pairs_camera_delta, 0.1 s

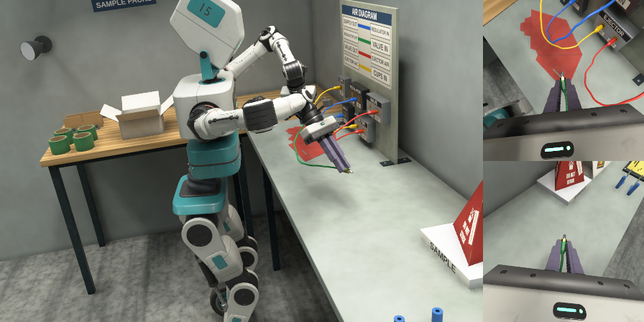R 326 19 1495, 50 85 -18, -76 34 -55, 13. L 255 -163 1882, 27 64 72, 92 5 -39, 13. Base. Camera 795, -12 -91 -39

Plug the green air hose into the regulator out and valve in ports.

R: position x=+16 y=-40 z=+34 rotation rx=-0.5 ry=-7.8 rz=-3.3 grip=-13 | L: position x=+19 y=-33 z=+15 rotation rx=+1.0 ry=+7.7 rz=+3.3 grip=-13
